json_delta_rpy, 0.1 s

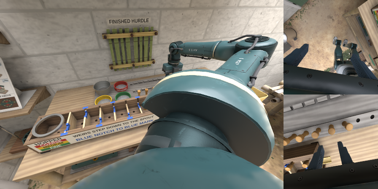R 204 -654 155, -2 0 -100, -68 -74 1, 36. L 347 316 466, 0 0 -100, 0 -100 0, 110. Base. Head -59 42. Camera 72 -71 543, 38 -64 -67, -86 -51 0

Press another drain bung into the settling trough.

{"right": {"position": {"x": -6.6, "y": -21.0, "z": -6.7}}}
